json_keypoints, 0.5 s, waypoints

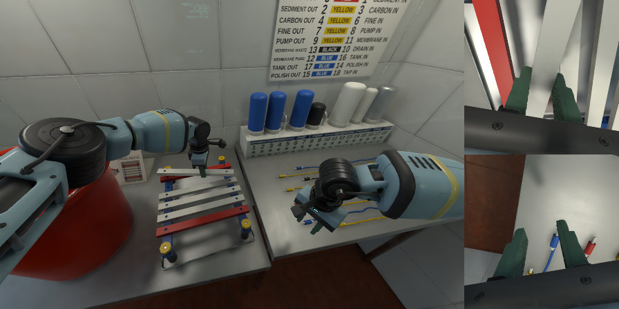R 404 -229 150, 0 0 -100, 79 61 0, 36. L 629 119 143, 0 0 -100, -100 2 0, 25. Base. Head 0 40. Camera 178 0 616, 77 0 -64, 0 -100 0
{"right": {"points": [404.0, -229.5, 270.1, 381.8, -246.4, 150.0, 426.6, -212.1, 150.2]}, "left": {"points": [629.6, 119.2, 263.2, 606.4, 119.1, 143.3, 651.8, 118.2, 143.1]}, "base": [0.0, 0.0, 0.000], "head": [0.001, 0.697]}

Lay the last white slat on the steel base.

{"right": {"points": [403.9, -229.7, 269.2, 381.6, -246.6, 149.1, 426.4, -212.3, 149.2]}, "left": {"points": [634.6, 113.1, 244.0, 617.0, 108.1, 124.0, 651.1, 117.9, 123.9]}, "base": [0.2, 0.2, 0.000]}
